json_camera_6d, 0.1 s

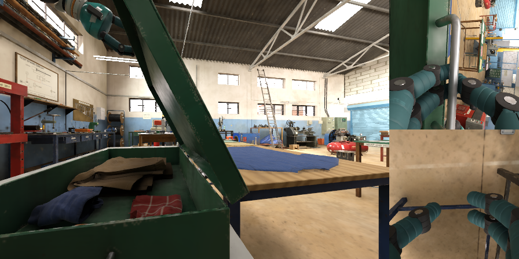R 439 165 155, 0 100 1, -98 0 -21, 29, tips 0 -23 145, 12 22 147, -12 23 146. L -181 -262 445, 79 38 49, 38 -92 9, 0, tips 0 3 142, 12 -3 144, -12 0 145. Base. Head -12 0. Camera 204, 0 -100 0
{"right": {"position": [0.439, 0.165, 0.155], "rotation": [0.213, 0.010, -0.977, -0.977, 0.001, -0.213], "gripper": 0.029, "thumb": [0.000, -0.023, 0.145], "index": [0.012, 0.022, 0.147], "middle": [-0.012, 0.023, 0.146]}, "left": {"position": [-0.181, -0.262, 0.445], "rotation": [-0.479, -0.118, 0.870, 0.385, -0.919, 0.087], "gripper": 0.000, "thumb": [0.000, 0.003, 0.142], "index": [0.012, -0.003, 0.144], "middle": [-0.012, 0.000, 0.145]}, "base": [0.000, 0.000, 0.000], "head": [-0.211, 0.000]}

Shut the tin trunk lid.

{"right": {"position": [0.438, 0.164, 0.156], "rotation": [0.214, 0.010, -0.977, -0.977, 0.001, -0.214], "gripper": 0.029, "thumb": [0.000, -0.023, 0.146], "index": [0.012, 0.023, 0.147], "middle": [-0.012, 0.022, 0.146]}, "left": {"position": [-0.205, -0.248, 0.440], "rotation": [-0.480, -0.114, 0.870, 0.376, -0.922, 0.087], "gripper": 0.000, "thumb": [0.000, -0.009, 0.136], "index": [0.012, 0.005, 0.140], "middle": [-0.012, 0.012, 0.139]}, "base": [0.000, 0.000, 0.000], "head": [-0.210, 0.000]}
